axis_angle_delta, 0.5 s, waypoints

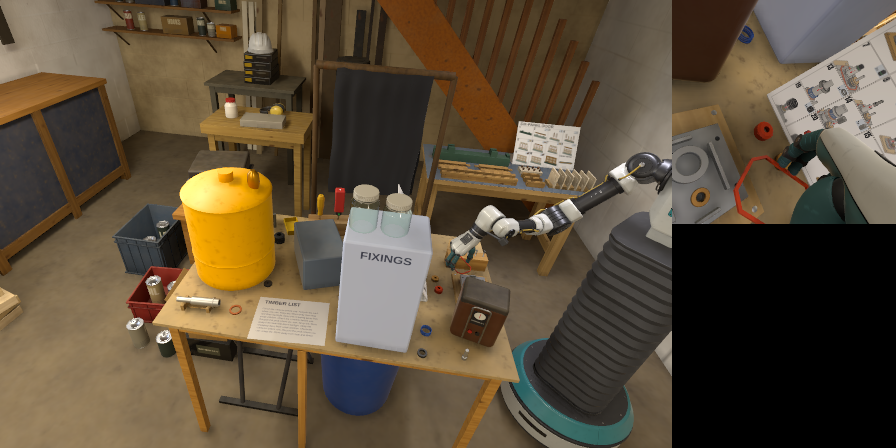R 537 -454 93, -15 -6 -99, 97 -22 -14, 60, tips 15 9 124, 23 84 125, 6 84 125, -10 43 56, -22 42 51. Base. Camera 1617 149 1038, -49 -65 -57, -82 57 5

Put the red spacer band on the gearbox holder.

position: 0.3 5.6 -0.7; rotation: 0.00 -0.27 -0.96 21.6; gripper: 4.5; thumb: 0.1 1.5 -0.1; index: 0.0 -0.7 0.0; middle: 0.0 -0.8 -0.1; ring: 0.0 0.0 0.0; little: 0.1 0.0 0.0
base: 0.0 0.0 0.0
